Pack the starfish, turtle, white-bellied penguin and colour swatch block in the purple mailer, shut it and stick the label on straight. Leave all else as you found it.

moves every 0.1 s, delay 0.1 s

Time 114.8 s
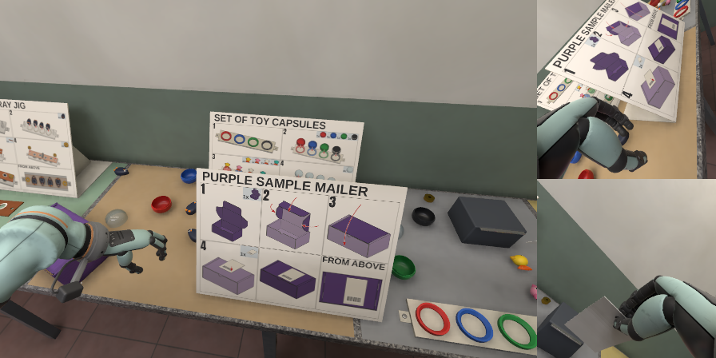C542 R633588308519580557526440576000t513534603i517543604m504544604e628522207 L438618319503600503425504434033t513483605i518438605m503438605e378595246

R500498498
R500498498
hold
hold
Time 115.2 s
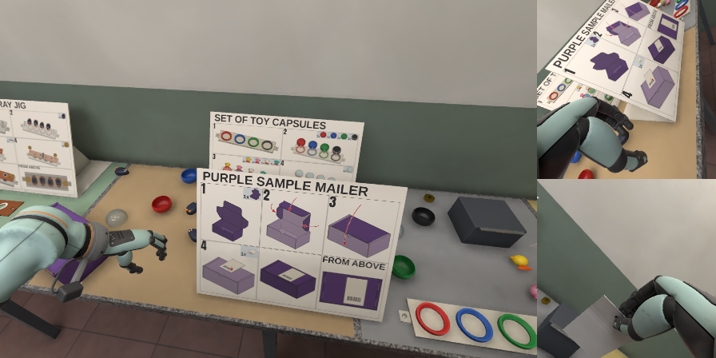C542 R633587308519580557526440576000t513534603i517543605m504543604e628521207 L438618319503600503425504434033t513483605i518438605m503438605e378595246

hold
B499503499
B498508498
B497514497
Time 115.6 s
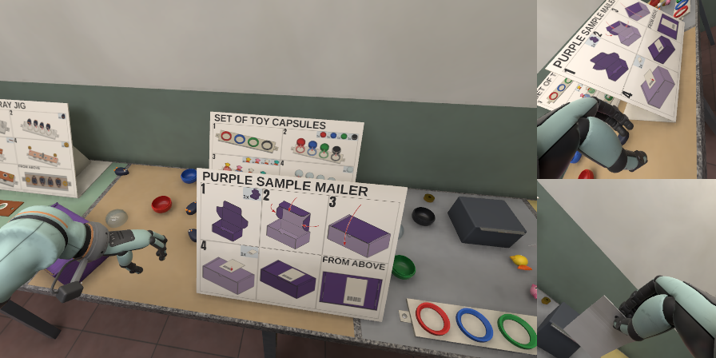C542 R633588307519580557526440576000t513534603i517543605m504543604e627521207 L438618319502600503425504434033t513483605i518438605m503438605e378595246

B495520495
B493526494
B492532493
B491537491
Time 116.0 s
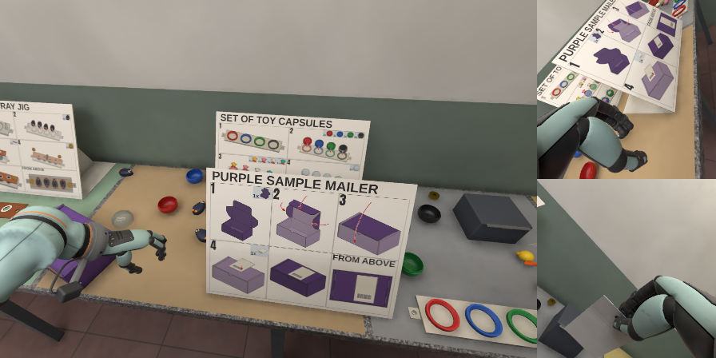C542 R632588307519580557526440576000t513534603i517543605m504543604e626521207 L438618319502600503425504434033t513483605i518438605m503438605e377594246

B490542490
B489547489
B487551488
B486555487
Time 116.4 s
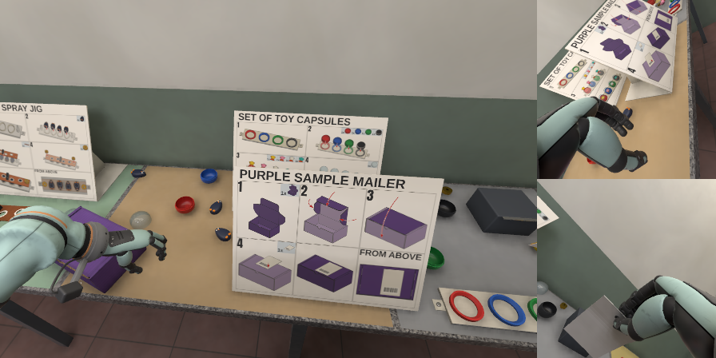C542 R633588307519580557526440576000t513534603i517543605m504543604e627521207 L438618319502600503425504434033t513483605i518438605m503438605e378594246

B486558486
B486562485
B485564484
B484566484
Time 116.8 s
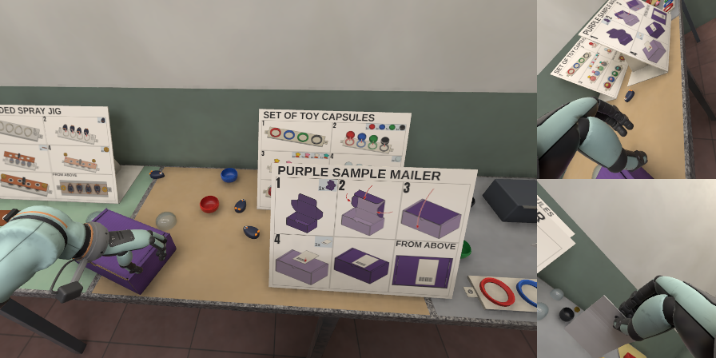C542 R633588308519580557526440575000t513534603i517543605m504543604e627521208 L438618319502600503425504434033t513483605i518438605m503438605e378595247

B484568484
B483569484
B483569483
B483570483
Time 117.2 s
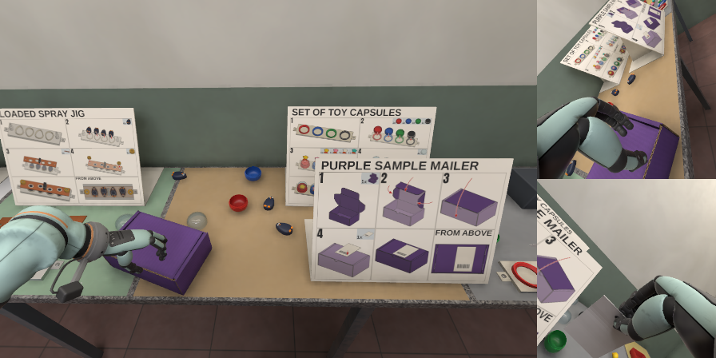C542 R633587307519580557526440576000t513534603i517543605m504543604e627521207 L438618319503600503425504434033t513483605i518438605m503438605e378595246

B484569484
B484568484
B484566484
B484564484
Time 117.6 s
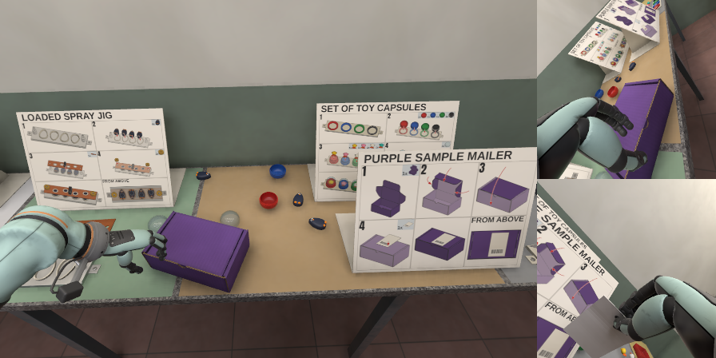C542 R633587308519580557526440575000t513534603i517543605m504543604e628521208 L439618319503600503425504434033t513483605i518438605m503438605e379595247

B485562485
B486559486
B487555487
B487552488
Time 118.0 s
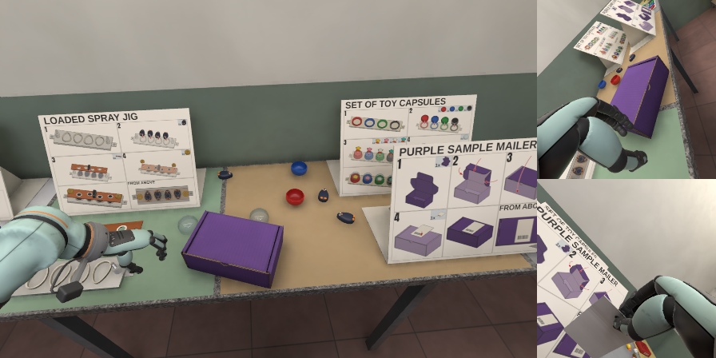C542 R633587308519580557526440575000t513534603i517543605m504543604e628521208 L439618319503600503425504434033t513483605i518438605m503438605e379595247

B488548489
B490543490
B491537491
B492532492
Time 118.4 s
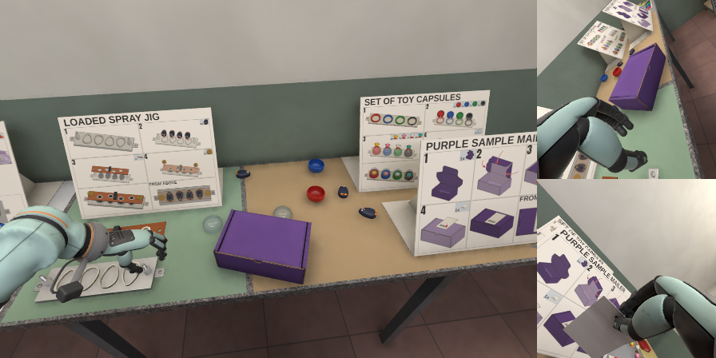C542 R633587308519580557526440575000t513534603i517543605m504543604e629521208 L439619319503600503425504434033t513483605i518438605m503438605e379595247

B493527493
B495522495
B496516496
B498509498
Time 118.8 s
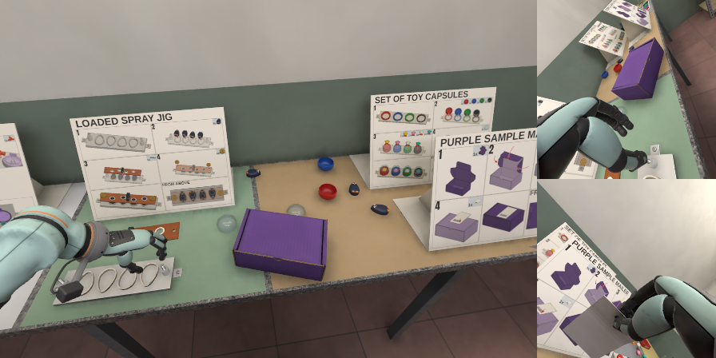C542 R633587308519580557526440575000t513534603i517543605m504543604e628521208 L439618319503600503425504434033t513483605i518438605m503438605e379595247

hold
hold
hold
hold
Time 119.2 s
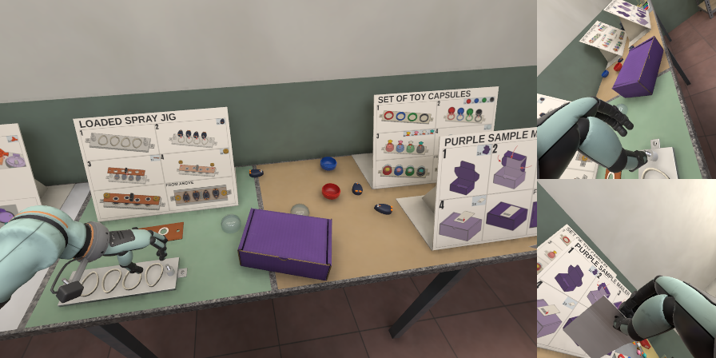C542 R633587307519580557526440576000t513534603i517543605m504543604e628521207 L439618319503600503425504434033t513483605i518438605m503438605e379594246

hold
hold
R481500509500498500500
R463503519500496500500
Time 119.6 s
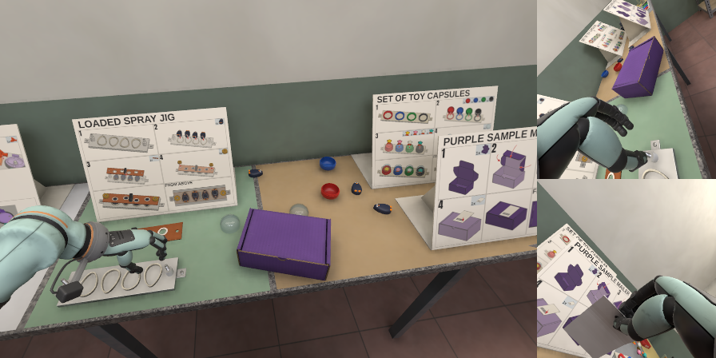C542 R633587308519580557526440576000t513534603i517543605m504543604e628521207 L439618319503600503425504434033t513483605i518438605m503438605e379595246

R458505523500495500500
R458505523500494500500
R458503522500495500500
R457503522501495500500
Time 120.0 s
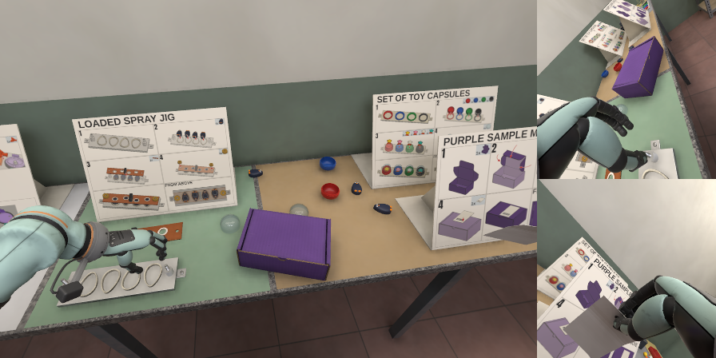C542 R615590317515580558520440577000t513534603i517543605m504543604e632530217 L438618319503600503425504434033t513483605i518438605m503438605e378594246

R456503521501495499500
R456503519500496500500
R455504517500497500500e499528540
R455504515e494527544
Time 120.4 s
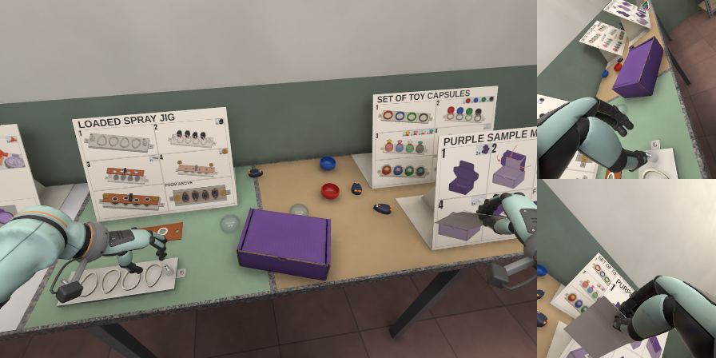C542 R596592327511580559515440579000t513534603i517543605m504543604e635543233 L438618319503600503425504434033t513483605i518438605m503438605e378594246

R454504513500498500500
R452503511
R452503510
R453503510e476530543
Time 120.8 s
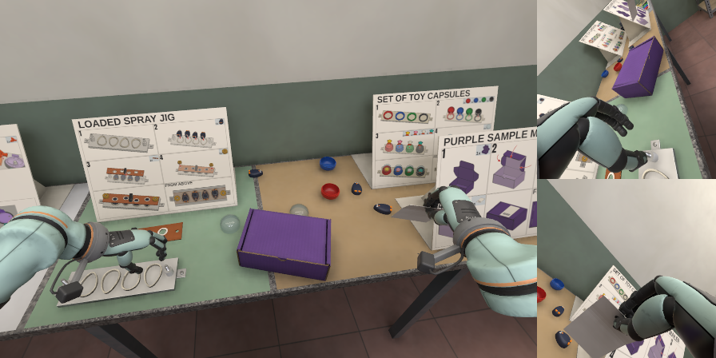C542 R575594333510580559513440579000t513534603i517543605m504543604e631556252 L438619319503600503425504434033t513483605i518438605m503438605e378594246

R453503509e470528542
R453504509e466527539
R453503510e463526536
R453503509e460524532
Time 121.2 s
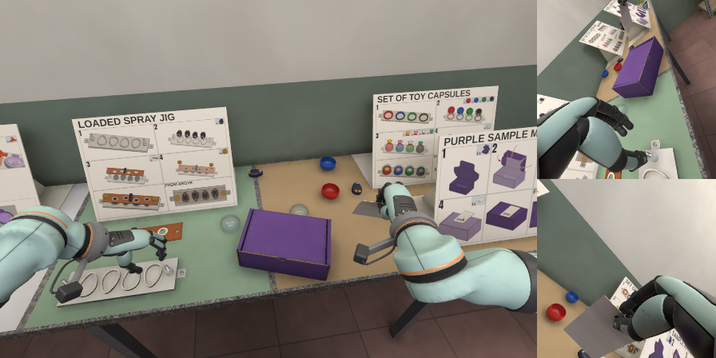C542 R554596338510580559513440579000t513534603i517543605m504543604e618569271 L438618319503600503425504434033t513483605i518438605m503438605e379594246

R453503509e458521528
R453503509e456518525
R453504509e455515521
R454504509e455511518
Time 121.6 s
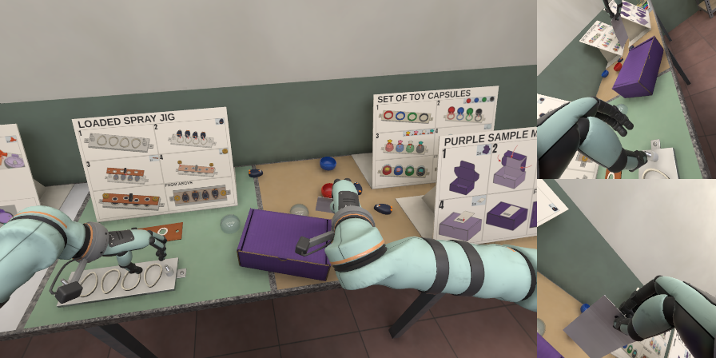C542 R533598343511580559513440579000t513534603i517543605m504543604e599579284 L439618318503600503425504434033t513483605i518438605m503438605e379594246

R454503509e455507516
R457503509e458504513
R475501505
R493499500
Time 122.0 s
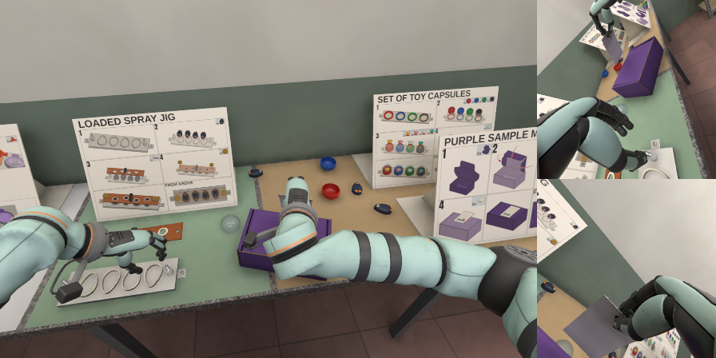C542 R512601347511580559513440579000t513534603i517543605m504543604e579583291 L439619318503600503425504434033t513483605i518438605m503438605e379594246

hold
R503498499
hold
hold
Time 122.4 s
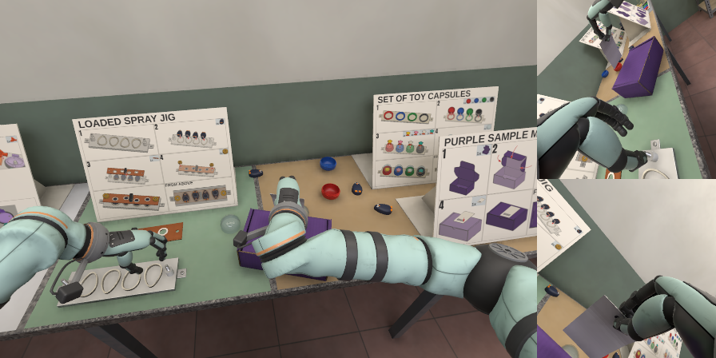C542 R510601348510580559513440579000t513534603i517543605m504543604e577583291 L439619318503600503425504434033t513483605i518438605m503438605e379594246

R501499500
hold
R502499499
hold
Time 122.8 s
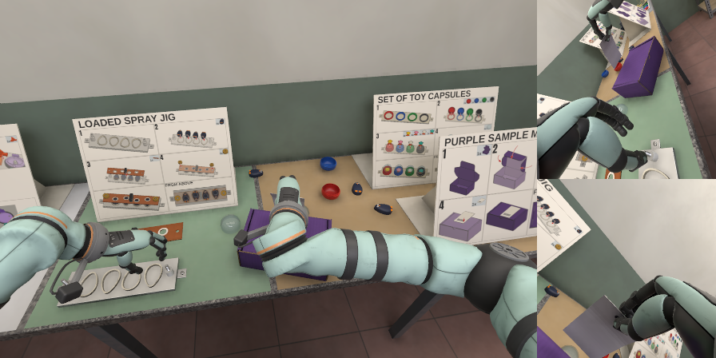C542 R510601348510580559513440579000t513534603i517543605m504543604e577583291 L439619318503600503425504434033t513483605i518438605m503438605e379595246

hold
hold
R501505499500499500500
R502511499500497500500
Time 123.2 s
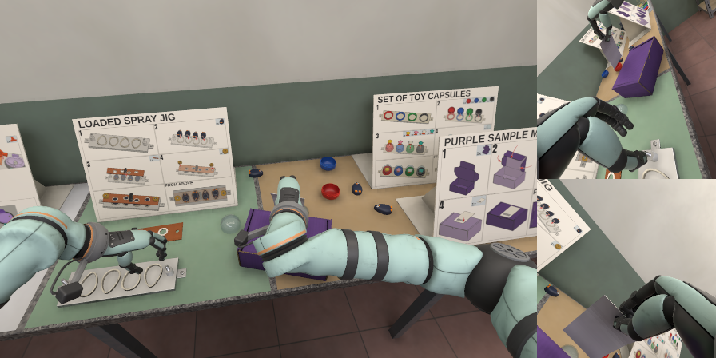C542 R510602348510580559513440579000t513534603i517543605m504543604e577583291 L439619319503600503425504434033t513483605i518438605m503438605e379595246

R502513497
R500513494500498500500
R499512491e500505498
R499512488e498507497
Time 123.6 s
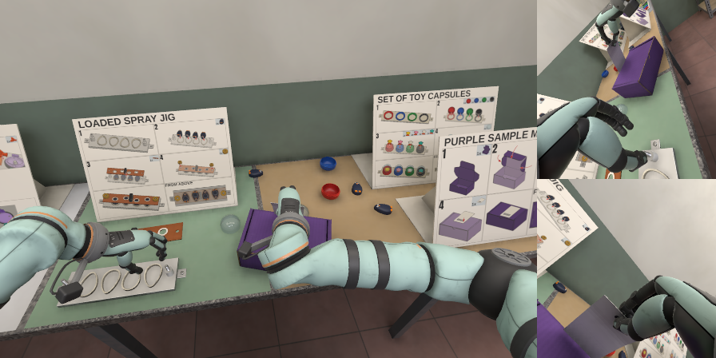C542 R510608347508580559510440579000t513534603i517543605m504543604e579584290 L439619318503600503425504434033t513483605i518438605m503438605e379594246

R498513485e497511495
R498514484t500506498i500495498e497513494
R498516485e496513494
R498518487e496512494
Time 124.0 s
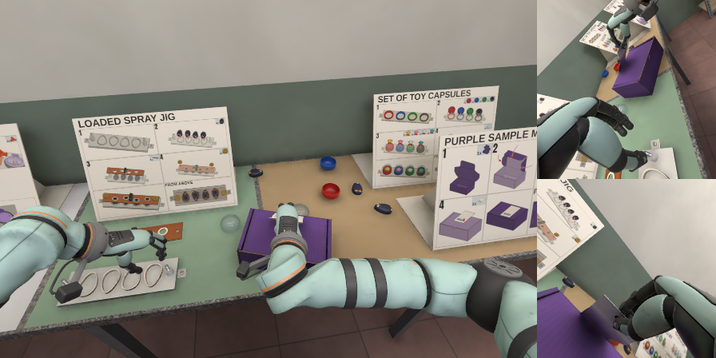C542 R509615340508580559510440579000t513534604i518543605m504543604e578589288 L439618318503600503425504434033t513483605i518438605m503438605e379594246

R499518490e497509494
R500517493e497507495
R500516495500500500500e497506497
R500513497e497505498
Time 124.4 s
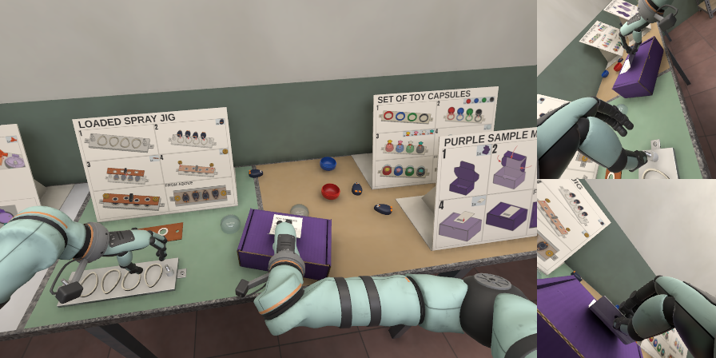C542 R508623337508580560510440579000t513533604i518543605m504543604e577593285 L439619319503600503425504434033t513483605i518438605m503438605e379594246

R501507498e498502499
hold
hold
hold
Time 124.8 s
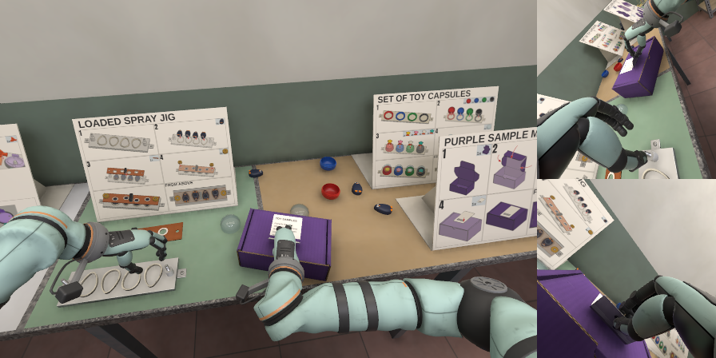C542 R508626337508580560510440579000t513533604i518543605m504543604e577595284 L439619319503600503425504434033t513483605i518438605m503438605e379594246

R500497500493503502500t500505499i500497499m500498499
R499497500486506503500t500502500i500499500m500499500
R500498500483505503500t500499500i500501500m500501500
R500499502482503503500i500502500m500501500e497496504
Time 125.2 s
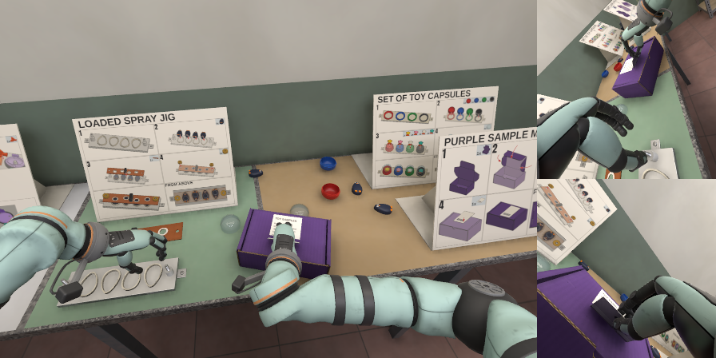C542 R508626337509588547516452586000t513533604i518543605m504543604e575596284 L439619319503600503425504434033t513483605i518438605m503438605e379594246

R501500504482501504500t500498500i500502500m500502500
R502501504482500504500t500497500i500503500m500503500
R502502504482500504500t500493500i500508500m500507500
R502502504483500504500t500486500i500513501m500513501
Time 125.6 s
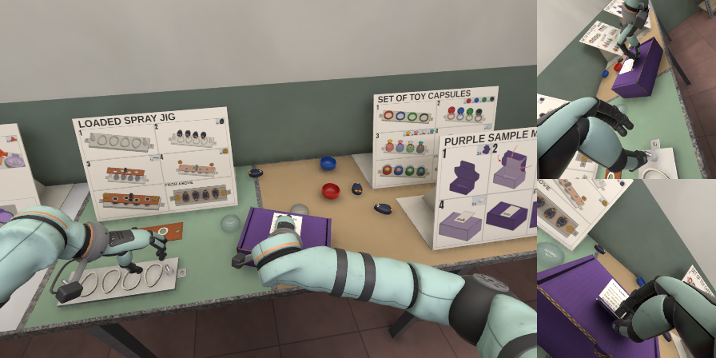C542 R508627338504598521519479596003t513530604i518546605m504546604e574594285 L439618319503600503425504434033t513483605i518438605m503438605e379594246

R502502504485500503500t500481500i500516501m500515501
R502502504487500503500t500482499m500512501e498492506
R501501503490500503500t500486499
R501500502492500502500t501491499
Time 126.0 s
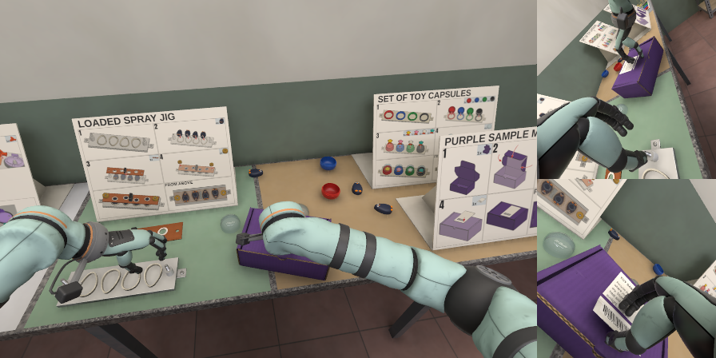C542 R508629339500600498520502598036t513512604i518561606m504561605e573591287 L439618318503600503425504434033t513483605i518438605m503438605e379594246

R501500500494500501500
R501501499496500500500t500504500i500498499m500499499
Rt501520499i499490498m500495499
Rt502535493i499481494m500490497
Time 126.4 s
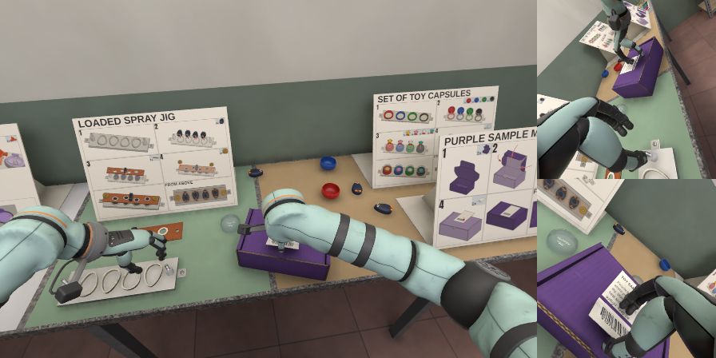C542 R509629340498600491520510598039t513509603i518561605m504561605e573590289 L439618318503600503425504434033t513483605i518438605m503438605e379594246

Rt503538487i499478492m500488496
Rt502524491i500489496m500494498
Rt498481506i501516505m500507503
Rt498472507i501521505m500512504
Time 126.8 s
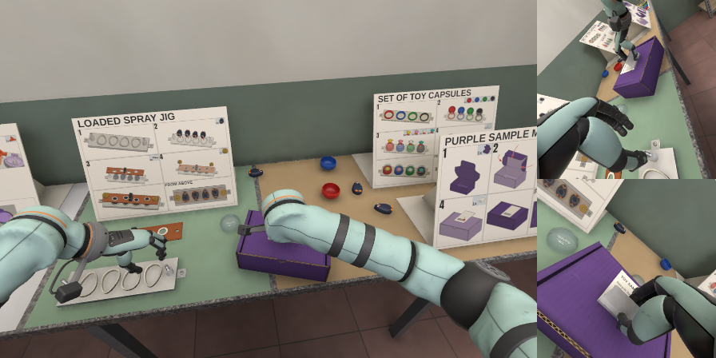C542 R509630339499600490520510598000t514539598i517547601m504551602e572590288 L439618318503600503425504434033t513483605i518438605m503438605e379594246

R501499498t498467506i501521504
R501501498t498472502i500510501
R501502498t499480500i500509501
Ri500510501m499504501
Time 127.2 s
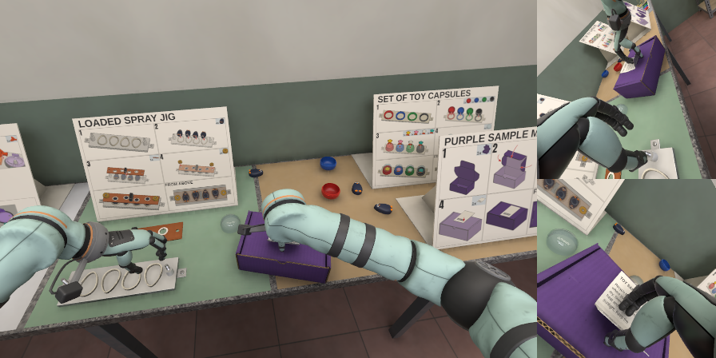C542 R509629340498600491520509598035t513512605i518558604m504560605e573590289 L439618318503600503425504434033t513483605i518438605m503438605e379594246

Rt500497499i500511501m499505501
Rt500510500i500510501
Rt497490499i500508501
Rt496488499i500506501
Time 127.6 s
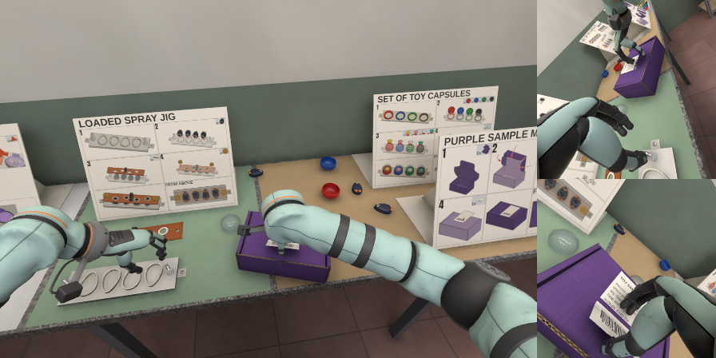C542 R508629339498600491519509598042t512507605i518562605m503563605e573590289 L439618319503600503425504434033t513483605i518438605m503438605e379594246

Rt497485499
hold
hold
hold
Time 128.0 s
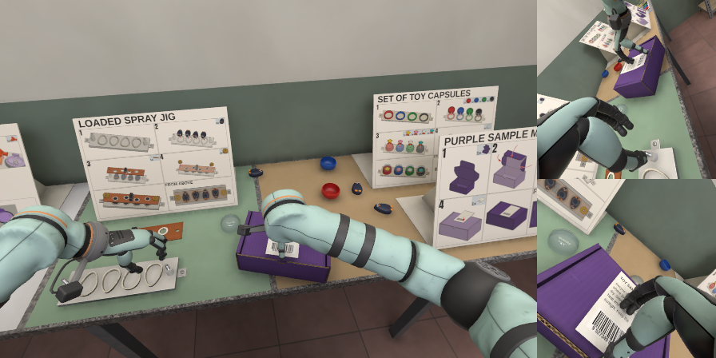C542 R508629339498600491519509598058t509492603i518562605m503563605e573590289 L439618319503600503425504434033t513483605i518438605m503438605e379594246

hold
hold
hold
hold
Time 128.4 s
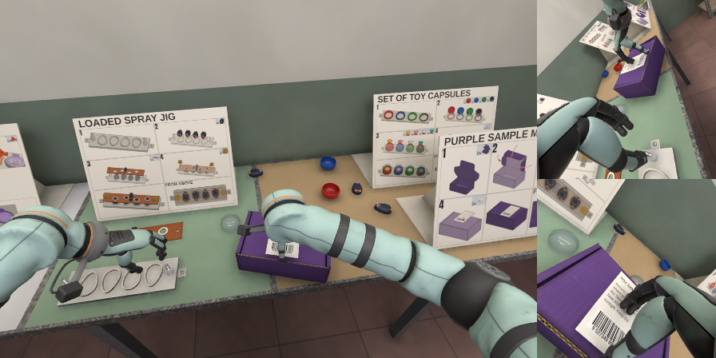C542 R508629339498600491519509598058t509492603i518562605m503563605e573590289 L439618319503600503425504434033t513483605i518438605m503438605e379594246

R502497500
R502492502501500500500
R502492509505500499500i500505500
R503495515508500498500
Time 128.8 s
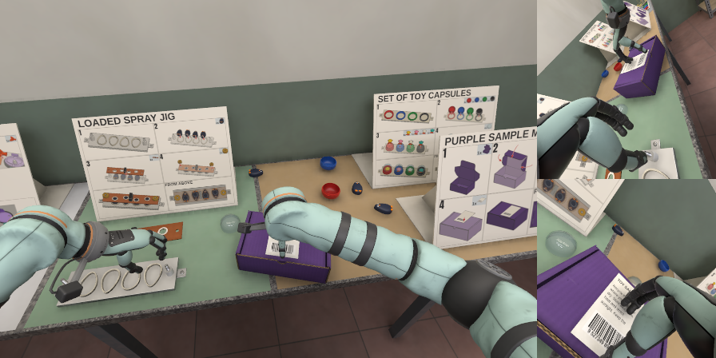C542 R509627340499600492520508598061t509492603i518567606m503564605e573589288 L439618318503600503425504434033t513483605i518438605m503438605e379594246

R502501513508499499500
R502505509506499499500
R502506504
R501505500
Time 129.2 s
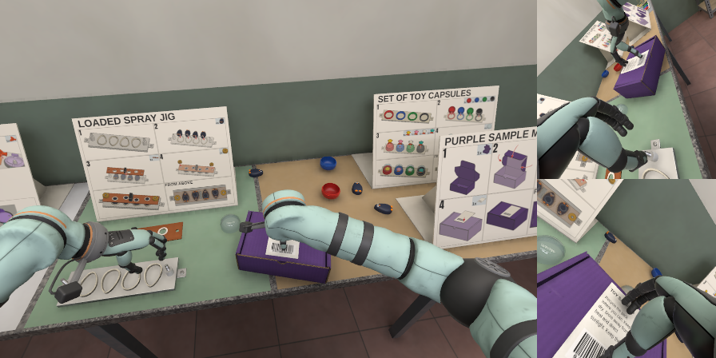C542 R510629346501600502519498598063t509492603i518570606m503564605e572589289 L439618318503600503425504434033t513483605i518438605m503438605e379594246

hold
R501501499
R501492499
R503482499
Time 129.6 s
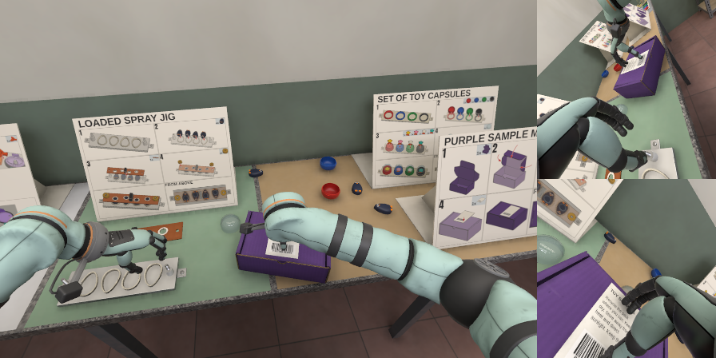C542 R510629347501600503519497598063t509492603i518570605m503565605e572589289 L439618319503600503425504434033t513483605i518438605m503438605e379594246

R511478497500499501500
R521479495500497500500
R534482494500495500500e535491494
R544485493500493500500e545490489
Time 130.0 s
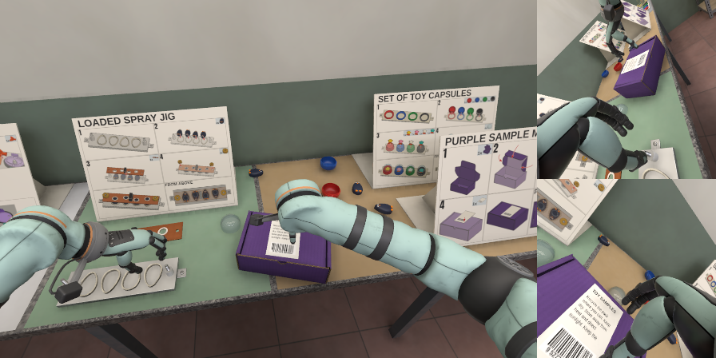C542 R516621345501600503515497599063t509492603i518570605m503565605e578587289 L439618318503600503425504434033t513483605i518438605m503438605e379594246

R549487492500492500500e548491483
R551488492500492500500
R550487492500493500500
R546489492500493500500
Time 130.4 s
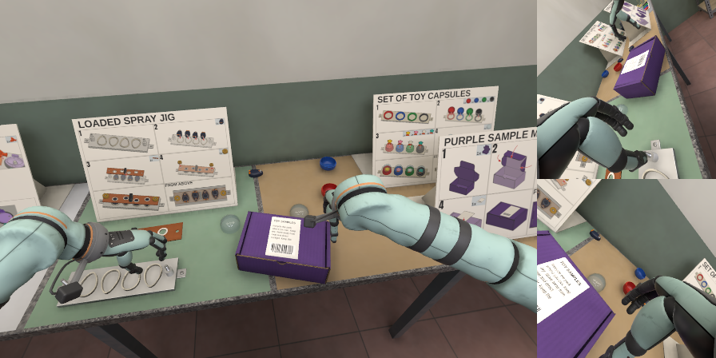C542 R537616342500600504504496600063t509492603i518570605m503565605e598583281 L439618318503600503425504434033t513483605i518438605m503438605e379594246

R529493495
hold
R501498499
hold
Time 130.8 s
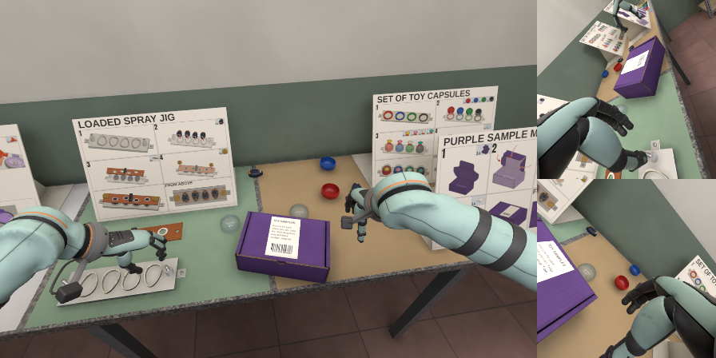C542 R547613341500600504499496600063t509492603i518570605m503565605e609580275 L438618319503600503425504434033t513483605i518438605m503438605e378595246

hold
hold
R501499499500499500500
hold
hold
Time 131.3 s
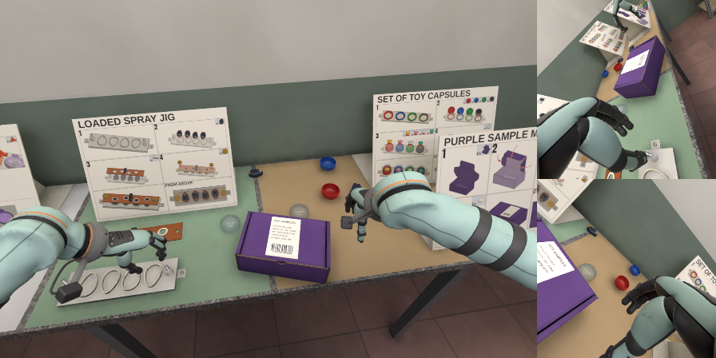C542 R547613341500600504498496600063t509492603i518570605m503565605e610580275 L439618319503600503425504434033t513483605i518438605m503438605e379594246

hold
hold
hold
hold
